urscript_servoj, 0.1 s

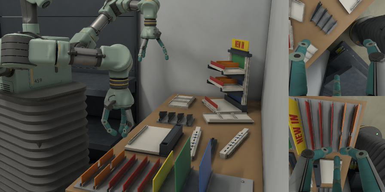R joints 103 16 -105 78 -105 99 39, 558 -64 900, -1 0 -100, -99 16 1, 20, tips 0 -23 145, 14 8 144, -14 8 144. L joints 8 127 -1 111 -84 101 -105, 318 452 1073, 0 0 -100, 0 -100 0, 142, tips 0 82 147, 71 -41 147, -71 -41 147. Torso joints 272. Base. Camera 1156 -750 1260, -57 78 -25, 81 59 0
servoj([1.7961, 0.2768, -1.8256, 1.3629, -1.8394, 1.7260, 0.6725]) # right
rq_move(219) # right
set_thumb([0.000, -0.023, 0.145]) # right
set_index([0.014, 0.008, 0.144]) # right
set_middle([-0.014, 0.008, 0.144]) # right
servoj([0.1343, 2.2252, -0.0104, 1.9400, -1.4617, 1.7691, -1.8337]) # left
rq_move(0) # left
set_thumb([0.000, 0.082, 0.147]) # left
set_index([0.071, -0.041, 0.147]) # left
set_middle([-0.071, -0.041, 0.147]) # left
set_torso([0.272])
set_base([0.000, 0.000, 0.0000])

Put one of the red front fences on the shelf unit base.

servoj([1.7488, 0.2777, -1.8601, 1.3038, -1.8402, 1.6724, 0.4257]) # right
rq_move(191) # right
set_thumb([0.000, -0.026, 0.146]) # right
set_index([0.022, 0.013, 0.147]) # right
set_middle([-0.022, 0.013, 0.147]) # right
